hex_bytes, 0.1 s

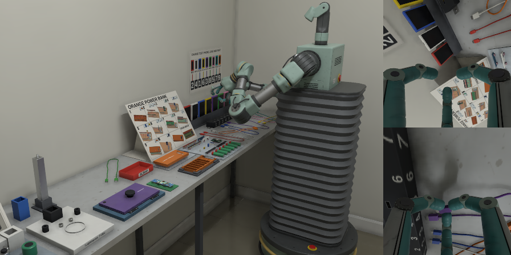R 295 656 2350, -2 100 1, 49 2 -87, 12, tips 0 -13 132, 11 4 131, -15 8 133. L 136 442 2073, -62 68 39, 57 73 -37, 36, tips 0 26 132, 23 -13 132, -23 -13 132. Base. Camera 679, 0 29 96, 100 0 0

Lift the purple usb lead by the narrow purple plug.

7DA7F36E38A078D804FF28008008008008008008008008008128027FC800800800BF0800800800800800800800800800800800800
